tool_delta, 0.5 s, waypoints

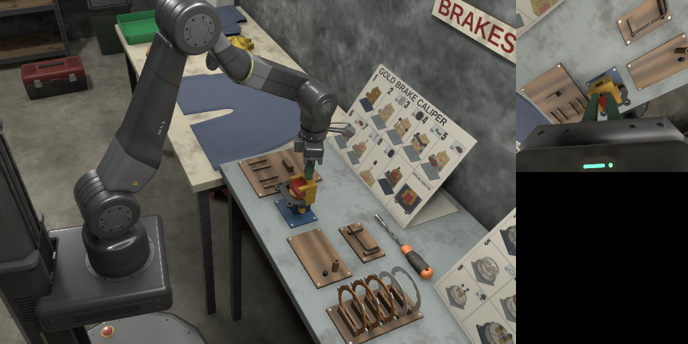R 154 831 952, 0 100 1, -2 1 -100, 13. Base. Camera 970, 2 66 75, 100 -2 0

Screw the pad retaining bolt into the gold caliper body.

R500500503500500467500
